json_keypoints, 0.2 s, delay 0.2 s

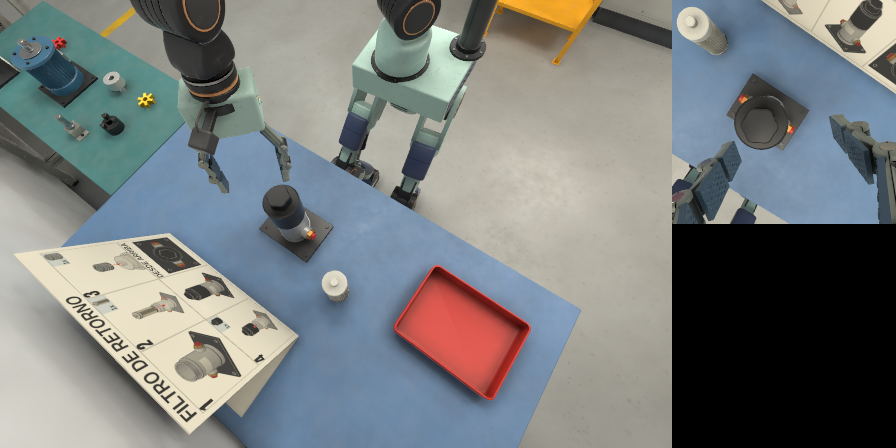R 536 -45 246, 16 6 -99, 69 -72 7, 96. Camera 673 250 721, -26 -24 -93, -52 85 -8
{"arm": {"points": [516.7, -51.4, 364.3, 496.1, -2.7, 241.9, 576.0, -86.4, 250.2]}}

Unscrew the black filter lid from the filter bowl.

{"arm": {"points": [531.5, -20.3, 361.4, 492.7, 21.5, 240.9, 572.2, -63.0, 241.9]}}
